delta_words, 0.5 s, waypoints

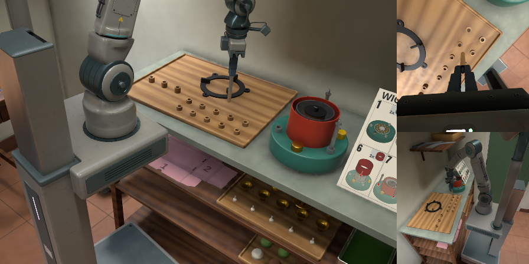R 135 581 1140, 0 100 0, 5 0 -100, 7. Base. Camera 786, 3 59 81, 100 -4 0

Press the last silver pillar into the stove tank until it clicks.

R right 112 up 11 near 101 tipaway 0 close 7 B500500500
